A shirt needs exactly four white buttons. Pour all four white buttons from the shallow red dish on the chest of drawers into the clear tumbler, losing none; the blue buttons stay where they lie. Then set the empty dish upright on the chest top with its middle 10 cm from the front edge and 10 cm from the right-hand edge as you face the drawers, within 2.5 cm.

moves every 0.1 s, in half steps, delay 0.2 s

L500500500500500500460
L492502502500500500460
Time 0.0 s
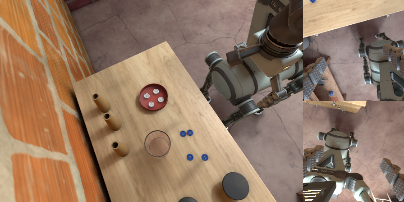C566 R535576396500600500460500592116e569555463 L551616307500600500460500592116e631574284

L479506508499500502460e477510494
L457512517497500505500e462510497
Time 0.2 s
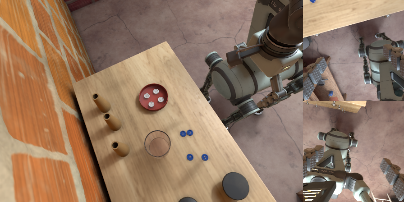C566 R535576396500600500460500592116e569555463 L551616307500600500460500592116e631574284

L434520523498498507460e449500513
L417524530496498509460e443494525
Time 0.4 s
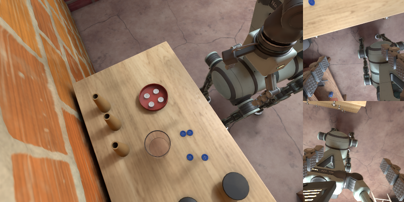C566 R535576396500600500460500592116e569555463 L548617308499600499460500592105e628575284

L409526532495498512460e437494528
L408528533495498512460e436496531
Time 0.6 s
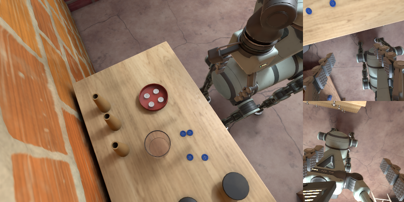C566 R535576396500600500460500592116e569555463 L539619311496600498459500591077e622575285

L408530533495500512463e435500533
L408532533495500512500e435504535
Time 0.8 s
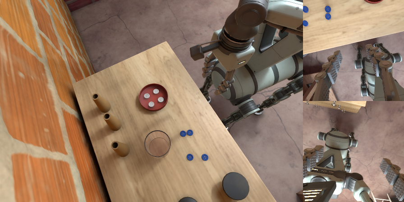C566 R535576396500600500460500592116e569555463 L529622315492600496459500591048e615574289

L408534533496498514500e436508537
L408536533494498514500e438512539
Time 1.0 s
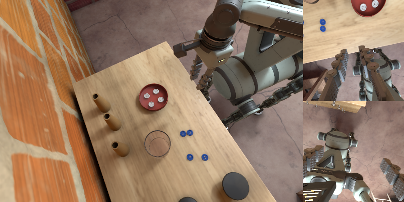C566 R535576396500600500460500592116e569555463 L519625319489599494459501591019e607574293

L409536532494498514500e439514541
L409538530494498514500e441518540
